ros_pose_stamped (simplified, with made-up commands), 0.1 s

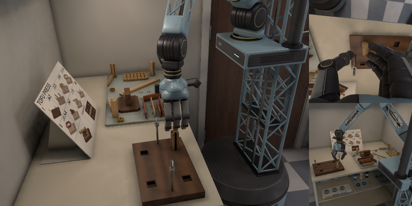R 552 448 139, 1 5 -100, 3 100 5, 39, tips 0 -32 176, 30 30 178, 0 30 178, -30 30 178. Camera 752 1290 687, -13 -87 -48, -98 18 -4
pose: {position: {x: 0.5523, y: 0.4476, z: 0.1388}, orientation: {x: 0.013, y: 1.000, z: 0.026, w: 0.003}}
gripper: {position: 0.0391}
thumb: {thumb_x: 0.0000, thumb_y: -0.0320, thumb_z: 0.1758}
index: {index_x: 0.0303, index_y: 0.0302, index_z: 0.1778}
middle: {middle_x: 0.0000, middle_y: 0.0304, middle_z: 0.1780}
ring: {ring_x: -0.0303, ring_y: 0.0302, ring_z: 0.1778}

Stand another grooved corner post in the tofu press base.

pose: {position: {x: 0.5496, y: 0.3960, z: 0.1524}, orientation: {x: 0.047, y: 0.999, z: 0.023, w: -0.001}}
gripper: {position: 0.0389}
thumb: {thumb_x: 0.0000, thumb_y: -0.0322, thumb_z: 0.1757}
index: {index_x: 0.0303, index_y: 0.0297, index_z: 0.1777}
middle: {middle_x: 0.0000, middle_y: 0.0298, middle_z: 0.1783}
ring: {ring_x: -0.0303, ring_y: 0.0294, ring_z: 0.1777}
